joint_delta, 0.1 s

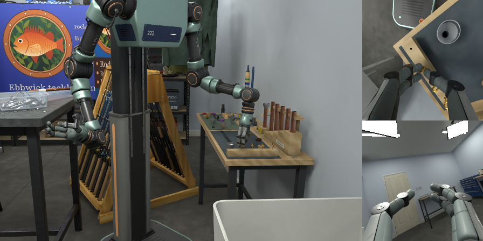R joints -41 7 69 67 103 81, 79 -489 226, 29 -84 45, -86 -44 -27, 31, tips 0 -25 145, 12 23 147, -12 23 147. L joints -4 11 87 20 -84 -83, 391 274 60, 0 -16 -99, -15 98 -15, 2, tips 0 10 145, 12 -8 147, -12 -10 146. Torso joints 905. Base. Camera 1120 -992 496, -65 73 -22, 74 67 1

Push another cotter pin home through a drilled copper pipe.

R500500500500500500501i500500500m500500500 L500500500500500500498t500496500i500503500m500504500
